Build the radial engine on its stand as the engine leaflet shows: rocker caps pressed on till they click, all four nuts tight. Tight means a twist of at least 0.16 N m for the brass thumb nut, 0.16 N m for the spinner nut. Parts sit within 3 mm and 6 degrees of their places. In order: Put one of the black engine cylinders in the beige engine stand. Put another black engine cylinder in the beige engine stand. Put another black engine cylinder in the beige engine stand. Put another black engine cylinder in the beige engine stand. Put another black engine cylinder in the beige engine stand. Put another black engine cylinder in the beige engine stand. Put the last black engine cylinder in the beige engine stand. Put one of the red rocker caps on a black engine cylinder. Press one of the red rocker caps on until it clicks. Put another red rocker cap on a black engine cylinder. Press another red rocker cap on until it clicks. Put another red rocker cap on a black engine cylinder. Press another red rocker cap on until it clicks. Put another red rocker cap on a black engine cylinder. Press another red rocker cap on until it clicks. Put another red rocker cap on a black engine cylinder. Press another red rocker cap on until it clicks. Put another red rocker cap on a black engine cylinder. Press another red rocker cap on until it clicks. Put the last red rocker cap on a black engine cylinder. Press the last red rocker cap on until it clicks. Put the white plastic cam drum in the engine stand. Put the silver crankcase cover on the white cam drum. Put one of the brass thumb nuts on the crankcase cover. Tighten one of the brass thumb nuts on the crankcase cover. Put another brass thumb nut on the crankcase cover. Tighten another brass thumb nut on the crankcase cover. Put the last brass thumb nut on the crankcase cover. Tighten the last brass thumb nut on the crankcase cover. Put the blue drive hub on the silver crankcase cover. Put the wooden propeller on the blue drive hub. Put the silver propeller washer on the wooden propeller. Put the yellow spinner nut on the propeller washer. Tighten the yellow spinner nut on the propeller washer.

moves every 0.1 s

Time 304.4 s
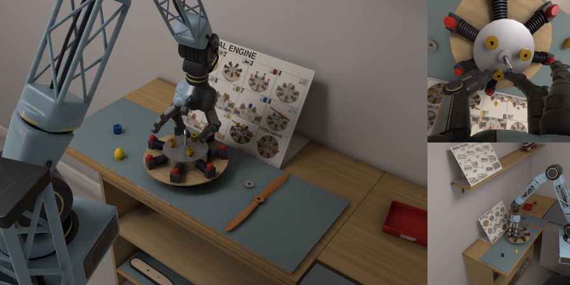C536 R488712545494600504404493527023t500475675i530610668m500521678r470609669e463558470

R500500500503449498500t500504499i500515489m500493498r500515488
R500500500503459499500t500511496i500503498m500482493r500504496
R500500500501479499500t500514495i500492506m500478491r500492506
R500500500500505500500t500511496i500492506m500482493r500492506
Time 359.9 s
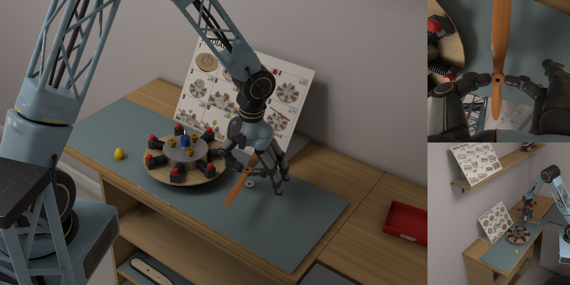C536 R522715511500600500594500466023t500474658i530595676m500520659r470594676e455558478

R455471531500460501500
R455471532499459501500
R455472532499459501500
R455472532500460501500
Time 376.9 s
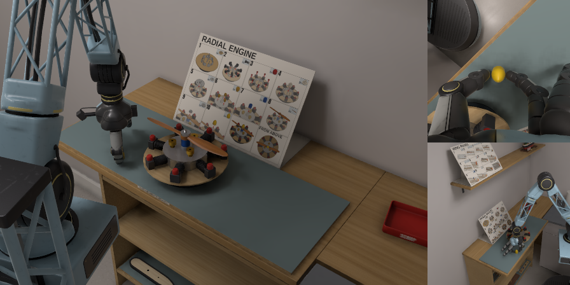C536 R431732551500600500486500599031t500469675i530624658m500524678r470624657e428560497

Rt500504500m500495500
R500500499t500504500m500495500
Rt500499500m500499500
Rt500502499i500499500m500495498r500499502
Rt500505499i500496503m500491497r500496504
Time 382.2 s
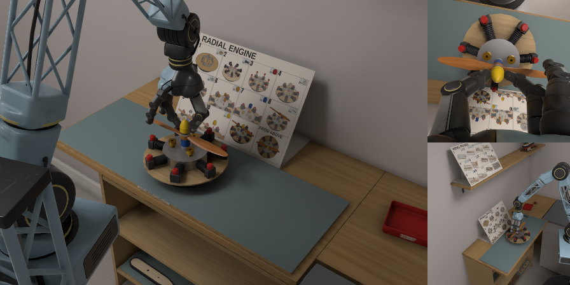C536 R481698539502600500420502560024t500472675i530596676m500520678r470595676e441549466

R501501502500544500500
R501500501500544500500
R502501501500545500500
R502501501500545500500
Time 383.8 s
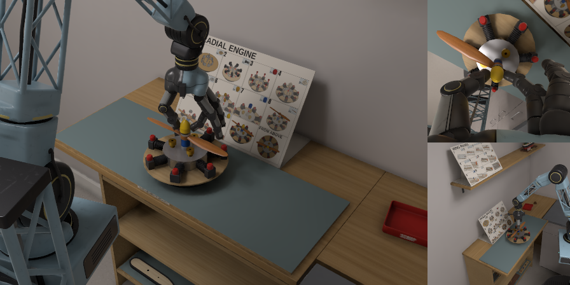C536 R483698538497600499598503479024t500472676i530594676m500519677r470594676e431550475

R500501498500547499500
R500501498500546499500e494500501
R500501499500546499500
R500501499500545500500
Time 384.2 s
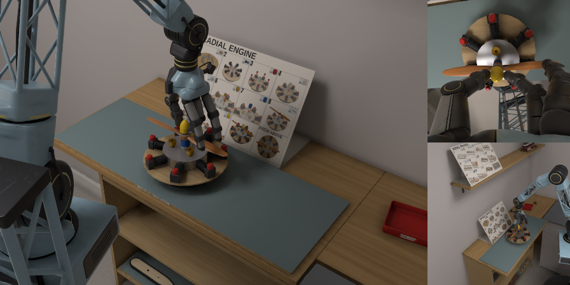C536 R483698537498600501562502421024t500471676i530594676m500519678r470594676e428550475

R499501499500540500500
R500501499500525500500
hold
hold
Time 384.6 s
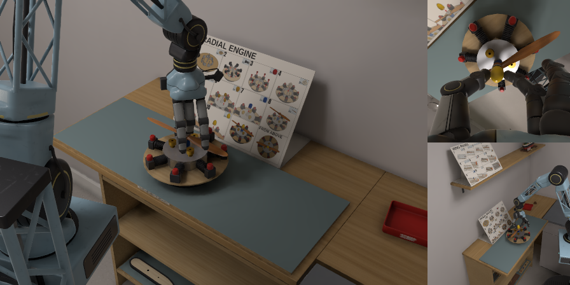C536 R482698537498600502527503404024t500472676i530594676m500519678r470594676e425550476

Rm500492498
Rt500504499m500496499
R501501500499495500500t500499500m500499500
R500502502499478499500m500501500
R499504503499460498500t500499500
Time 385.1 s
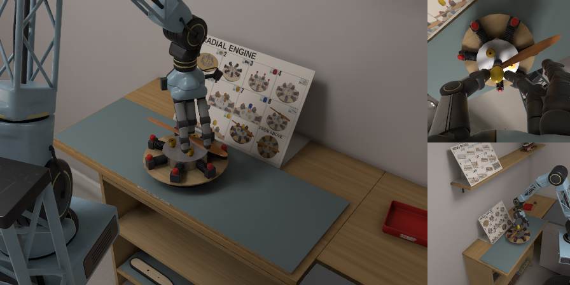C536 R482699537498600501539502408027t500471676i530594676m500521678r470594676e426550476

R498504503499453498500t500499500m500501500
R499502502499453499500t500498500i500502499m500501499r500502499
R500500501500454500500t500498500m500502499
R500499500500455500500t500499500
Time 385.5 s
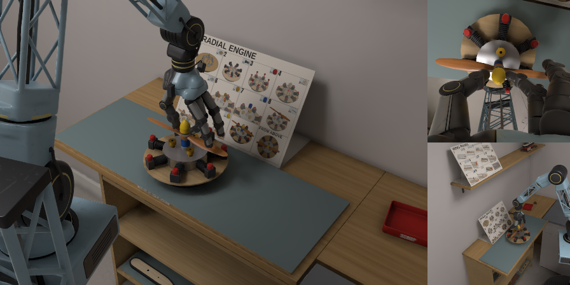C536 R482700538500600500589500454031t500469676i530595676m500524678r470595676e429550475

R500499500500455500500t500501500
R499500500500455501500
R500500500500456501500
R501500499500456500500t500501500m500499500
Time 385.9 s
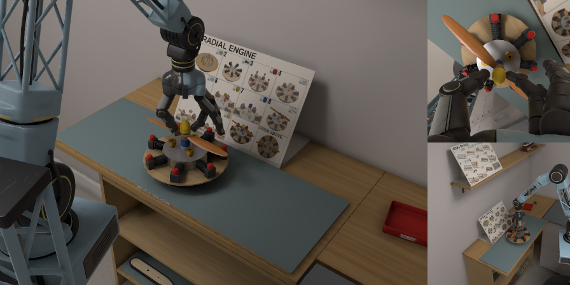C536 R482700538500600500598500519032t500470676i530596675m500525677r470596675e432549473

R500500500500455500500i500510495m500502500r500510495
R500500500500455500500i500515492m500503500r500516491
R500500500500455500500i500514492r500515491
R500500499500455500500i500512492r500513491
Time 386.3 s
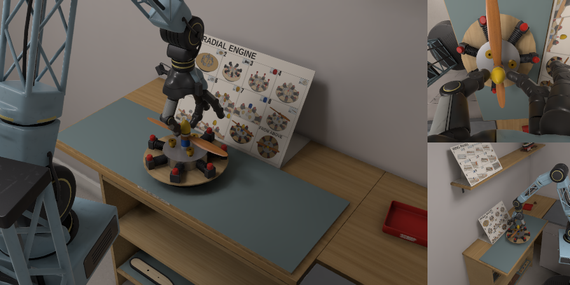C536 R482700538500600500566500575033t500470676i530608669m500527678r470609668e436549470

R500500500500456501500i500511493r500511492
R500500500500456501500i500509494r500509493
R500500500500455500500i500508494r500507495
R500500500500455500500i500505495r500505496
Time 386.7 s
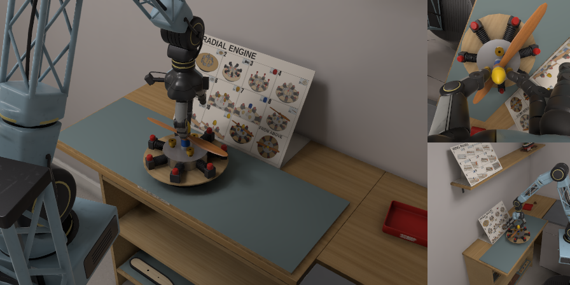C536 R482700538500600500505500600034t500470676i530620661m500527678r470621660e439549468

R500500500500456500500i500504496
R501500500500456500500
R500500500500455500500r500501499
R500500500500455500500
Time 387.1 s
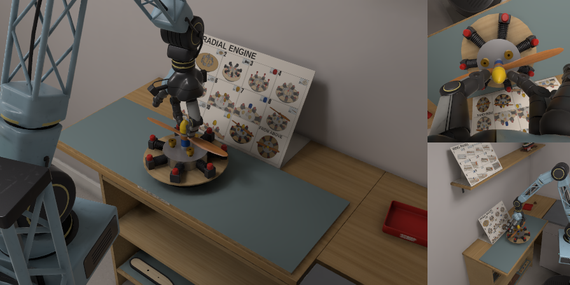C536 R482700538500600500442500582034t500470676i530624657m500527678r470624657e442549466

R500500500500456500500i500501500
R500500499500456500500
R500500500500455500500t500502500m500498500
R501500500500455500500t500504500m500496500
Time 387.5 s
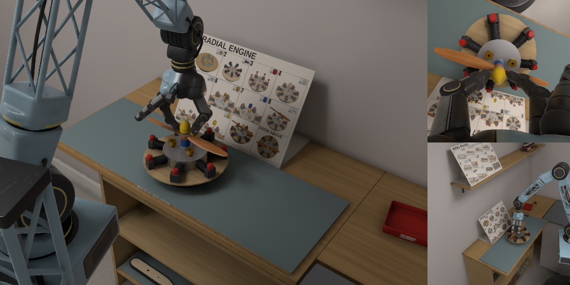C536 R482700538500600500404500529033t500471676i530625656m500527678r470624657e445549464

R500500500500457500500
R500500500500471500500t500504499i500499501m500494499r500499501
R500500500500490500500t500511497i500496504m500484495r500495505
R500500500500514500500t500512496i500491507m500482494r500493506
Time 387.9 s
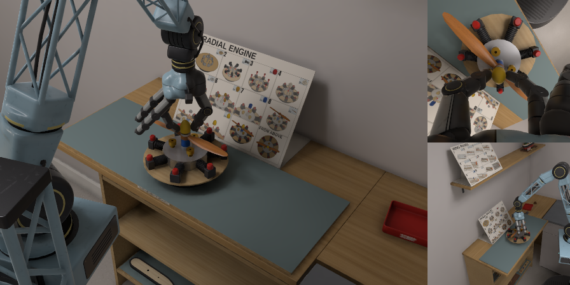C536 R482700538500600500401500487025t500475675i530624658m500523677r470623658e448550463

R500500500500534500500i500491507m500484495r500493506
R500499500500544500500t500509498i500492506m500487496r500492506
R500499500500546500500t500507498i500492506m500489497r500492506
R500500500500545500500t500506498i500492505m500491497r500492506
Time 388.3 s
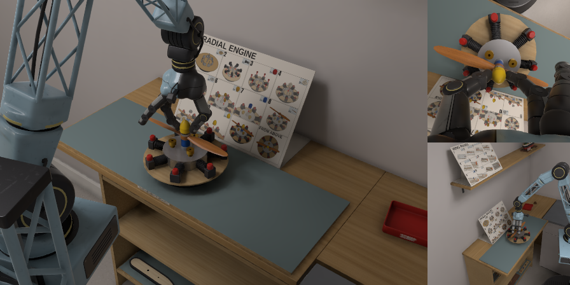C536 R482700538500600500410500543023t500475675i530613666m500522677r470614666e445549465

R500500500500545500500t500505499i500492505m500493498r500492505
R500499500500545500500t500504499i500492505m500495498r500493505
R500500500500545500500t500503499i500493504m500496499r500496502
R500500500500545500500t500503499i500496502m500496499r500499500
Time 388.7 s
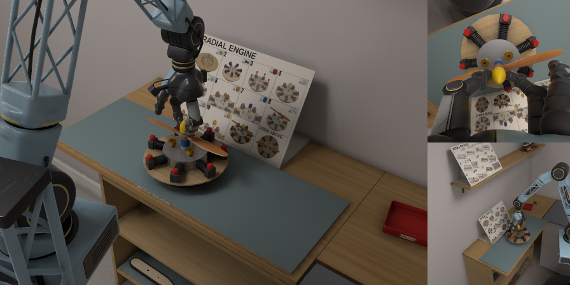C536 R482700538500600500455499589024t500475676i530603672m500523678r470606672e441549467

R500499500500544500500t500502499i500501499m500496499r500504497
R500500500500544500500i500504497r500502499
R500500500500545500500i500505497r500501499
R500500500499545500500t500504499m500495499
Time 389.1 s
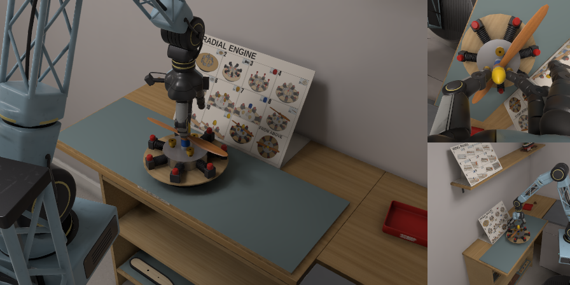C536 R482700538500600501520500598025t500474675i530605671m500523678r470607670e438549469

R500499500499545500500i500501500m500494498r500499500
R500499500500545500500t500505499i500497502r500497502
R500500500500545499500i500495503r500496502
R500500500500544499500i500496502r500496502
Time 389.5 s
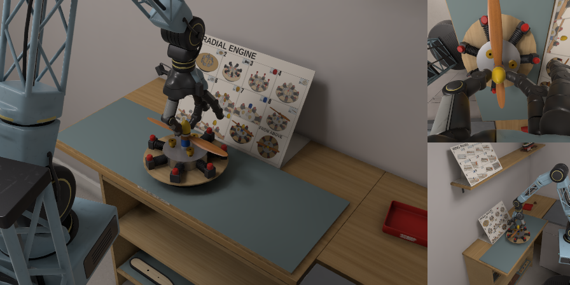C536 R482700538499600500571500571025t500475676i530605671m500523678r470605671e435549471

R500499501500544500500t500504499i500499501m500495499r500498501
R500499500500545500500t500503499i500502499m500496499r500502499
R500500500500545500500i500503498m500497499r500504498
R500500500500545500500t500502499i500505497m500498499r500505497
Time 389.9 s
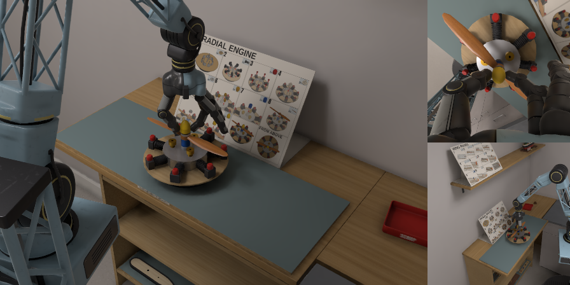C536 R482700538500600500600500504025t500475676i530604672m500523678r470604671e432549473

R500499500500545500500i500506496r500506496
R500499500500545500500i500507496r500506496
R500500500500544499500t500504499m500496499
R500500500500544499500t500505499i500499500m500493498r500500501
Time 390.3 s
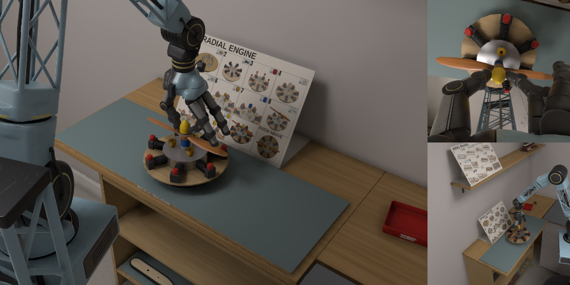C536 R482700538500600500581500442026t500474676i530612667m500523678r470611667e428550476

R500500500500545500500i500496503r500494504
R500500500500547500500i500494504r500492505
R500499500500537500500i500493504m500494498r500496502
R500499500500518500500t500503499i500498501m500495499r500497501
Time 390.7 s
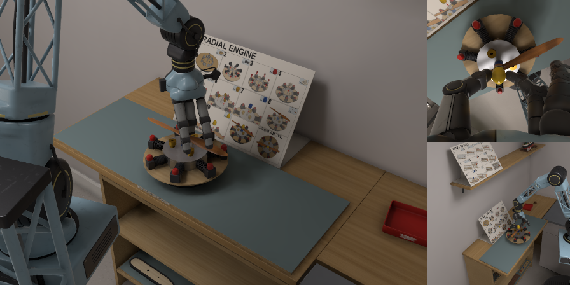C536 R482700538500600500531500405025t500475676i530606671m500523678r470605671e424550478

Rt500502499m500496499r500501499
Ri500504497m500497499r500504498
Rt500502499i500505497r500506496
Rt500501500i500502499m500499500r500502499
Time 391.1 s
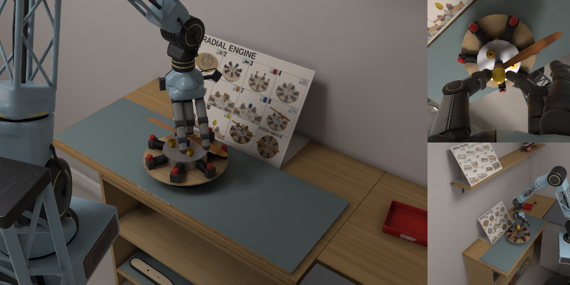C536 R482700538500600500528500404025t500475676i530608669m500523678r470608669e424550479

R500500500500499500500t500501500i500498502m500499500r500496502
R500500500500489500500t500499500m500501500
R500500500500471500500
R500500499500459500500t500498500m500501500
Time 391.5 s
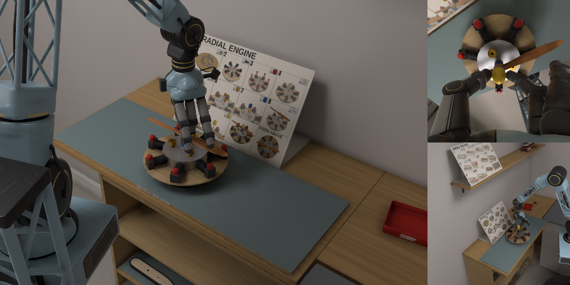C536 R482700538500600500546500411028t500474676i530606671m500525678r470605671e425550478

R500500499500455500500i500499500m500501500
R500499500500455500500t500497500m500503500
R500499500500455500500
R500500500500455500500i500506496r500506497
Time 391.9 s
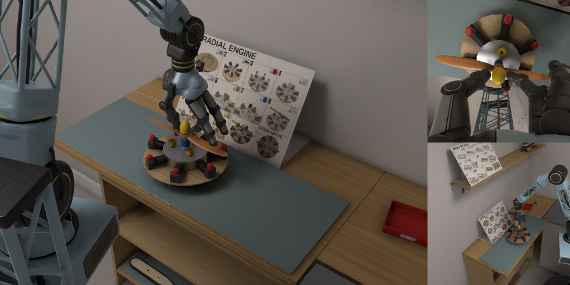C536 R482699538500600500591500459032t500471676i530605671m500527678r470604671e429550475

R500500500500455500500i500512492r500512492
R500500500500455500500i500515490r500514491
R500500500500456501500i500512491r500513491
R500500499500456501500i500508493r500509493
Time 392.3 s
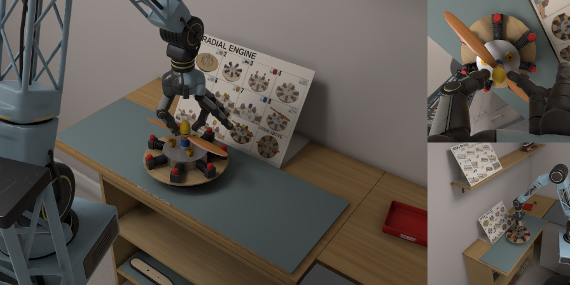C536 R482700538500600500597500524034t500470676i530620661m500528678r470620661e432549473

R500500500500455500500
R500500500500455500500i500503497r500503497
R500500500500456500500
R501500500500456500500
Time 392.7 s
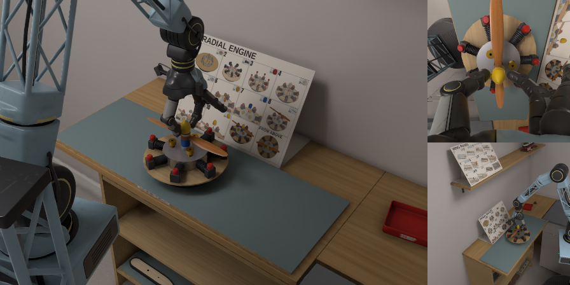C536 R482700538500600500562500578034t500470676i530624657m500528678r470622659e436549471

R500500500500455500500r500503497
R500500500500455500500r500504496
R500500500500455500500
R500499500500456500500
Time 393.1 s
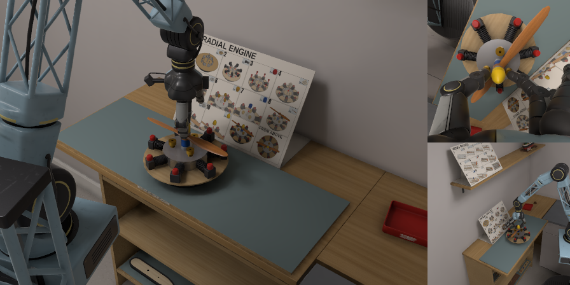C536 R482700538500600500500500600034t500470676i530624657m500528678r470622660e439549468

R500499499499456500500r500503497
R500500500499455500500
R500501500500455500500
R500500500500456501500
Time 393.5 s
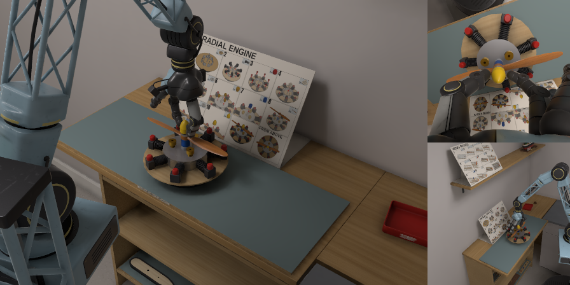C536 R482700538500600500438500579034t500470676i530624657m500528678r470621660e442549466

R500500500500456501500r500503497
R501500500500455500500t500501500m500499500r500504496
R501500500500455500500t500504500m500496500
R500500500500456500500t500504499i500499501m500494499r500504496
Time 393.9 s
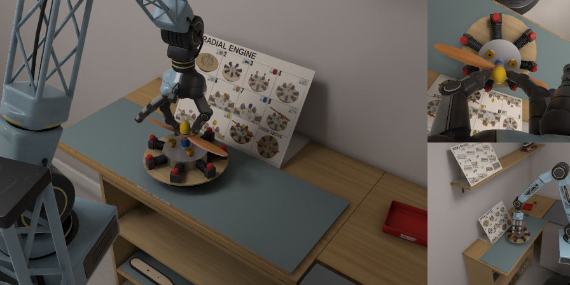C536 R482700538500600500403500524032t500471676i530624657m500527678r470620661e445549464

R500500500500460500500t500511497i500496504m500483495r500501499
R500500500500476500500t500501500i500501500m500499500r500505496
R500500500500497500500t500503499i500499501m500494498r500504496
R500500500500521500500t500507498i500495504m500489496r500500499
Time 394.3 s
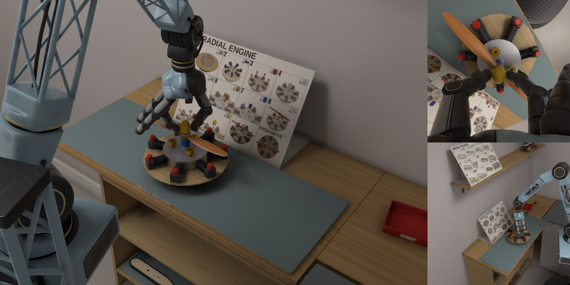C536 R482700538500600500401500489027t500474676i530624658m500524678r470621661e447550463

R500500500500538500500i500491507m500488496r500494505
R500500500500545500500i500492506r500493505
R500499500500545500500i500495504r500495504
R500499500500545500500i500498501m500490497r500496503
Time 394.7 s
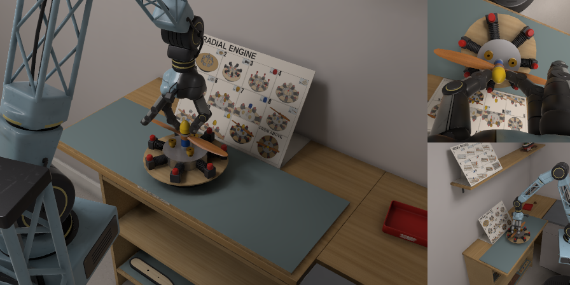C536 R482700538500600500412500547024t500475675i530609670m500522677r470612667e444549465

R500499499500545500500m500491497r500494504
R500499499500545500500m500492498r500497502
R500500500500545500500t500506499i500495503
R500499500500545500500t500505499i500493504r500498501
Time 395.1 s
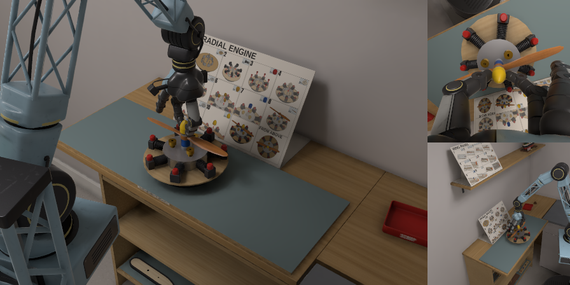C536 R482700538499600500460500592024t500475675i530608670m500522678r470608670e441549467

R500499500500545499500t500504499m500493498
R500500500500545499500t500503499m500495499
R499500500500544500500i500499500m500496499
R500500500500544500500t500502499i500501499m500497499r500502499
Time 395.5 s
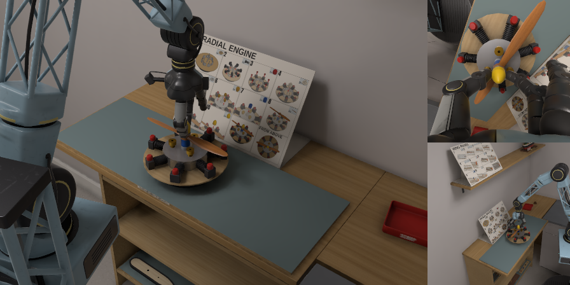C536 R482700538500600500525500597025t500474676i530601673m500523678r470605672e438549469

R500500500500545500500i500505497m500498499r500504497
R499499500500545500500t500501499i500508495r500505496
R499499500500545500500t500502499i500508495r500506496
R500500500500545500500t500504499i500504497m500495499r500502499
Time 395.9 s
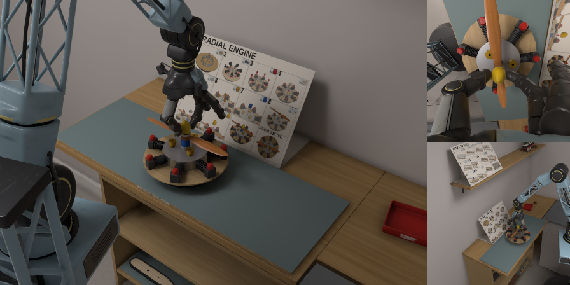C536 R482700538500600500579500561026t500474675i530608669m500523678r470611668e434549471

R500500500500545500500t500506498i500497502m500491497r500496502
R500500500500544500500t500507498i500492505m500490497r500496503
R500499500500544500500t500506498i500492505m500491497r500494503
R500499500500545499500i500492504m500492498r500494504
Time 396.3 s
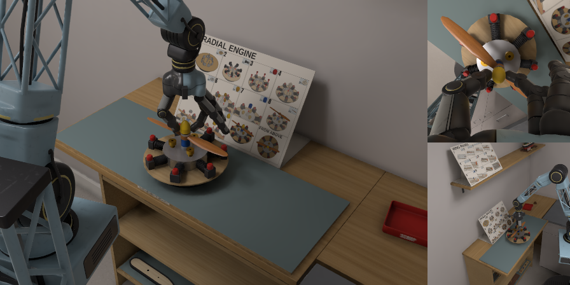C536 R482700538499600500600501500025t500475675i530603672m500522678r470608670e431549474

R500499500500545499500t500505499i500494503m500493498r500496502
R500499500500545500500i500495502r500495502
R500500500500545500500t500504499m500494498r500498501
R500499500500545500500i500501500r500497501
